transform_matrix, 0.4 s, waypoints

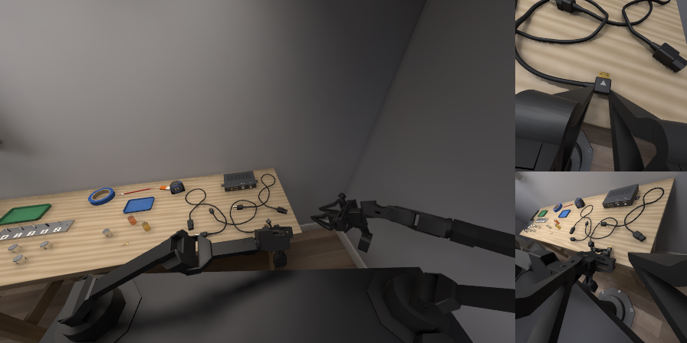R 269 -217 233, 46 69 -56, 71 -66 -23, 66. L 354 -60 21, 69 19 -70, 22 -97 -5, 19. Camera -121 -2 720, 79 -2 -61, -2 -100 0
right matrix: 0.533 0.712 0.457 0.269 0.294 -0.662 0.690 -0.217 0.793 -0.234 -0.562 0.233; gripper: 0.066
left matrix: 0.694 0.219 0.686 0.354 0.121 -0.975 0.189 -0.060 0.710 -0.048 -0.703 0.021; gripper: 0.019

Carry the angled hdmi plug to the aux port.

right matrix: 0.534 0.712 0.457 0.269 0.293 -0.662 0.690 -0.217 0.793 -0.234 -0.562 0.233
left matrix: 0.659 0.128 0.742 0.400 0.003 -0.986 0.167 -0.036 0.752 -0.108 -0.650 0.068; gripper: 0.014
